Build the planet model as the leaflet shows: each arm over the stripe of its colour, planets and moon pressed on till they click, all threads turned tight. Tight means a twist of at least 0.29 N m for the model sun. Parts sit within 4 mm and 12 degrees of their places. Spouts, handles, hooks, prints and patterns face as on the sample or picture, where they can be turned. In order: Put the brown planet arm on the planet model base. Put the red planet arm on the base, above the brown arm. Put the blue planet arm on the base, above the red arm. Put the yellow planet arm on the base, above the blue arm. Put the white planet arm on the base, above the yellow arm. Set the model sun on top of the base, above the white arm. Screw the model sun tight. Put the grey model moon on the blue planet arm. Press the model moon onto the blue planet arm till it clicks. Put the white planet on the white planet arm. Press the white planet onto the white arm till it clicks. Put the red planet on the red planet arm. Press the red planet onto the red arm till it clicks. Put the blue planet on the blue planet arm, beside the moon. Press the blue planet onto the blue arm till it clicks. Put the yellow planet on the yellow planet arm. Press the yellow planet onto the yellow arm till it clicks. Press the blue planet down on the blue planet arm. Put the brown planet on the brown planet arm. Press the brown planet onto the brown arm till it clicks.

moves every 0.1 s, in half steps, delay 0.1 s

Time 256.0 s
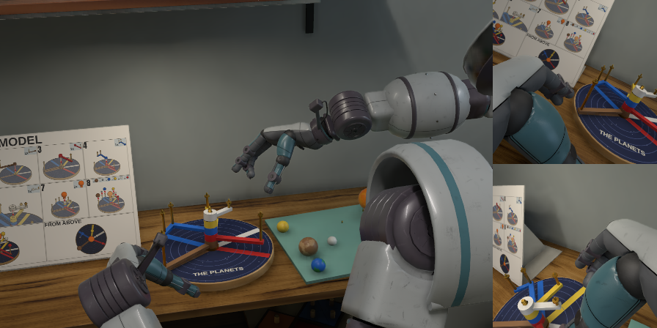C524 R499650566442571461443499582097t521494654i528623655m507601652e661605572 L456666493551561560573505432119t521514652i530370654m506370654e508702372

Ri503503499
Rm501507500
hold
hold
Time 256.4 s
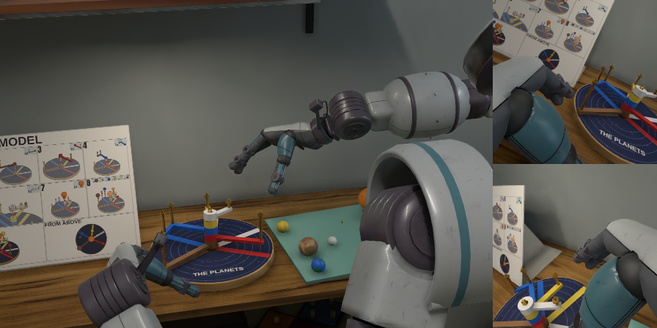C524 R499650566442571461443499582119t521486652i533627655m509630655e661605572 L456666493551561560573505432119t521514652i530370654m506370654e508702372

R540488515509492491500t500505502i500501500m500499500
R580480528519482483500t500510502i500497500m500496500
R602476535524478481500t500512501i500493500m500493500e572410485
R603486534525478480500t500512500i501491500m500490500
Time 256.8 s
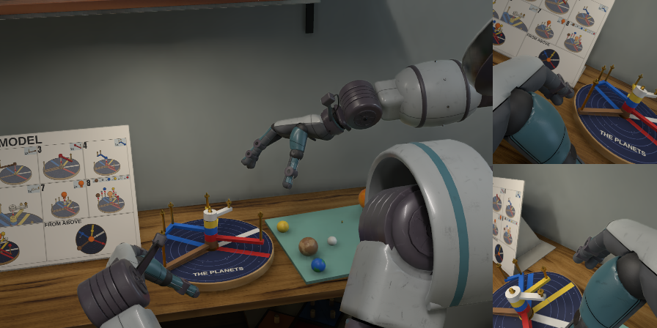C524 R508648569449577463438497578116t521491653i533626655m509629655e667598572 L455666493551561560573505432119t521514652i530370654m506370654e508702372

R600494534526478478500t500510500i501491500m500490500
R600502534524478477500t500510500i500491500m500490500
R601508533524478477500t500506500i500490500m500490500e566470479
R602512534524478477500t500505500i500490500m500489500e564476478
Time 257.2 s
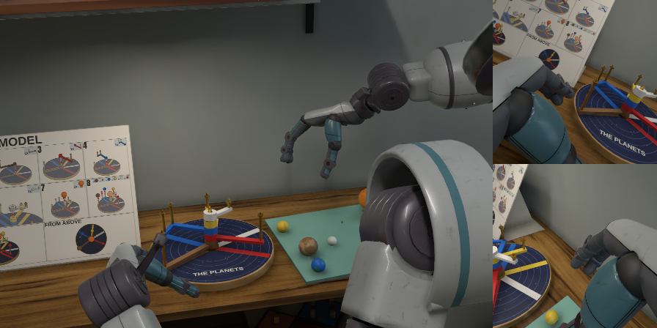C524 R533647577468591473424493565085t521507653i534612655m509614655e683587568 L456666493551561560573505432119t521514652i530370654m506370654e508702372

R601520533523478479500t500504500i500496500m500490500e557484479
R597530531523478479500i500496500m500495500e557492479
R593538531524478477500t500503500m500497500e549496481
R587546529524480477500t500504500i500497500m500498500e544500483
